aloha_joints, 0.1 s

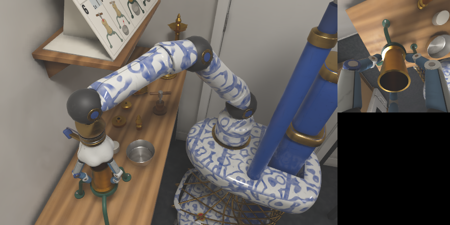R joints -42 36 27 64 -16 83 -169, 354 458 160, 0 -1 -100, -57 -82 0, 61, tips 0 -38 146, 33 19 147, -33 19 146. Torso joints 408. Base. Camera 55 755 773, 26 -68 -69, -92 -40 5
[-0.738, 0.636, 0.473, 1.126, -0.279, 1.444, -2.941, 0.43, 0.000, -0.038, 0.146, 0.033, 0.019, 0.147, -0.033, 0.019, 0.146, 0.408, 0.000, 0.000, 0.000]

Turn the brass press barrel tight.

[-0.731, 0.639, 0.485, 1.125, -0.287, 1.445, -2.997, 0.42, 0.000, -0.038, 0.146, 0.033, 0.019, 0.146, -0.033, 0.019, 0.147, 0.408, 0.000, 0.000, 0.000]
